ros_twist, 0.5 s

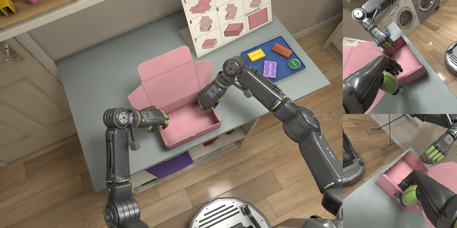R 559 -117 911, 0 1 -100, -21 98 1, 3, tips 17 32 124, 21 51 126, 3 49 123, -12 46 121, -27 49 109. L 560 114 955, 1 0 -100, -1 100 0, 31, tips 15 -24 124, 22 -70 125, 4 -69 125, -12 -70 121, -27 -72 109. Base. Camera 215 116 1867, 38 -8 -92, -40 -91 -9

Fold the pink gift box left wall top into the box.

right_twist: {linear: {x: 0.000, y: 0.001, z: 0.000}, angular: {x: 0.00, y: 0.00, z: 0.00}}
right_gripper: {position: 0.000}
right_thumb: {thumb_x: 0.000, thumb_y: 0.000, thumb_z: 0.000}
right_index: {index_x: 0.000, index_y: 0.000, index_z: 0.000}
right_middle: {middle_x: 0.000, middle_y: 0.000, middle_z: 0.000}
right_ring: {ring_x: 0.000, ring_y: 0.000, ring_z: 0.000}
right_little: {little_x: 0.000, little_y: 0.000, little_z: 0.000}
left_twist: {linear: {x: 0.003, y: 0.017, z: -0.002}, angular: {x: 0.00, y: 0.00, z: 0.00}}
left_gripper: {position: 0.031}
left_thumb: {thumb_x: 0.000, thumb_y: 0.000, thumb_z: 0.000}
left_index: {index_x: 0.000, index_y: 0.000, index_z: 0.000}
left_middle: {middle_x: 0.000, middle_y: 0.000, middle_z: 0.000}
left_ring: {ring_x: 0.000, ring_y: 0.000, ring_z: 0.000}
left_little: {little_x: 0.000, little_y: 0.000, little_z: 0.000}
cmd_vel: {linear: {x: 0.000, y: 0.000}, angular: {z: 0.000}}
